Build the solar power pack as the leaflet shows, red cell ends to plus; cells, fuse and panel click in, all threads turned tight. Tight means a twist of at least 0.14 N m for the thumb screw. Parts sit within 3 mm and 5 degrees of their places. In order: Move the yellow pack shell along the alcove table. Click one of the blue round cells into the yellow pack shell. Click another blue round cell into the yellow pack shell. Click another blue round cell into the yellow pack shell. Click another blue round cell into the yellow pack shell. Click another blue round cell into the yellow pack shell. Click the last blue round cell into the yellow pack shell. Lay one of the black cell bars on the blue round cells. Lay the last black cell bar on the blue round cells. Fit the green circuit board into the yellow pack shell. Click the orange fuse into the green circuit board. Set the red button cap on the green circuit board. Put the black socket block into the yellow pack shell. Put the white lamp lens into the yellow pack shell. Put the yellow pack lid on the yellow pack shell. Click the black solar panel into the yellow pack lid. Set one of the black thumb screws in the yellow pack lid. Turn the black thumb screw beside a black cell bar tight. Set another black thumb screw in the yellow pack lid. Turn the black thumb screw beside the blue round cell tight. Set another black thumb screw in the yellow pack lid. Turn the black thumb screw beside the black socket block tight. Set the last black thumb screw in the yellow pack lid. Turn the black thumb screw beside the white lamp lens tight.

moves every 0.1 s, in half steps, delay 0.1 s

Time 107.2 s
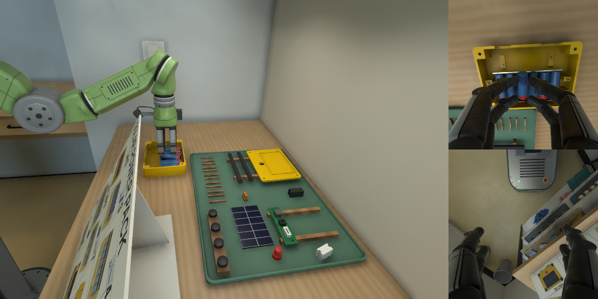C528 R387564285500600500555500584126t518426647i518574647m482574647r482426647e317529302 L459592425500600500486500599016t519516647i518484647m482484646r482516647e390551397

hold
L498488500t500495500i500505500m500505500r500495500
L498482500
Lt500494500i500505500r500495500
L496500499t500494500i500505500m500505500r500495500
L496508499t500495500i500505500m500505500r500495500
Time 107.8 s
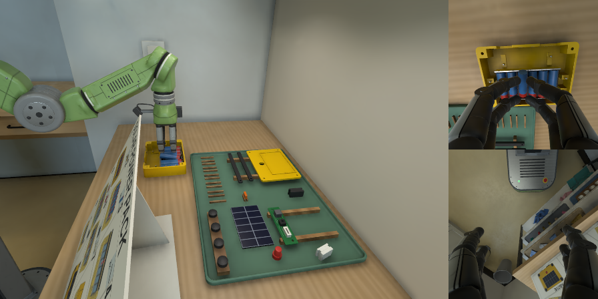C528 R387564285500600500555500584126t518426647i518574647m482574647r482426647e317529302 L459590425500600500486500599006t519511647i518489647m482488646r482512647e391550397

L498510500t500495500i500505500m500505500r500495500
L498506500i500505500m500505500r500495500
L498502502t500492496i500510495m500510495r500490495
L496508501t500493497i500509496m500508496r500491496
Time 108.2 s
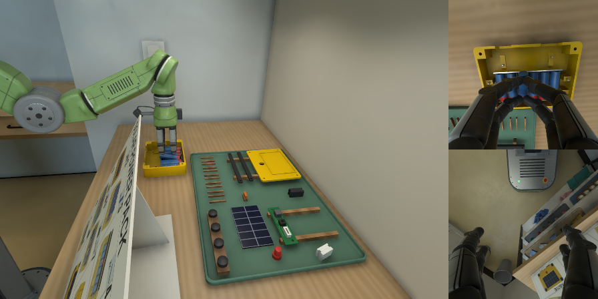C528 R387564285500600500555500584126t518426647i518574647m482574647r482426647e317529302 L459592425500600500486500599000t519506647i518492647m482493647r482507647e390551397

L496516501t500496498i500505497m500504497r500495497
L496524499t500494497i500509496m500507496r500492496
L496532499
L496540499m500508497
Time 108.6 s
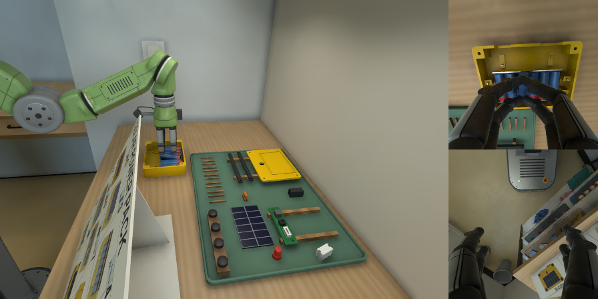C528 R386564285500600500555500584126t518426647i518574647m482574647r482426647e317529302 L459592425501600501486500599000t519505646i518492646m482493646r482506646e391551397

L496546499
L502524502
L498522502t500494498i500510497m500509497r500490497
Lt500493497i500511496m500510496r500489495
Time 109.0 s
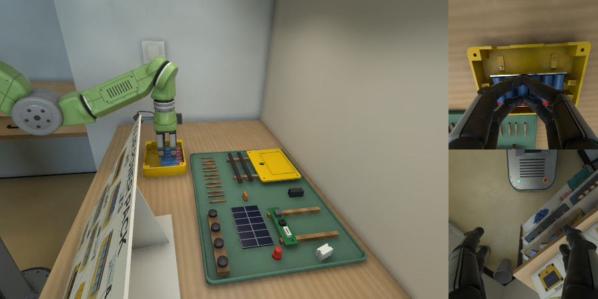C528 R386564285500600500555500584126t518426647i518574647m482574647r482426647e317529302 L459595425501600500486500599000t519505646i518493645m482494645r482506646e390552397

Lt500492496i500513495m500511495r500487494
L500520502
L500508502t500496498i500508498m500506497r500492497
L500494502t500505500i500498501m500497500r500502500
